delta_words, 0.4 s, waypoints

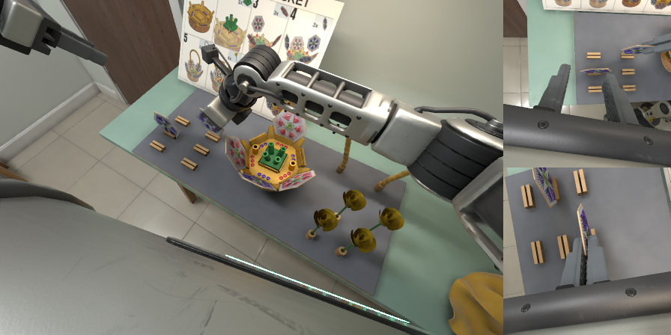R -91 404 364, -48 83 29, 52 1 85, 4. L -286 247 380, 40 82 41, 72 0 -69, 40. Base. Head 19 60. Camera 504, 0 87 50, 100 0 0

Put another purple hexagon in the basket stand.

R right 33 up 57 near 8 tipnear 10 cw 6 tipright 1 close 4 L right 0 B500500500 E500499
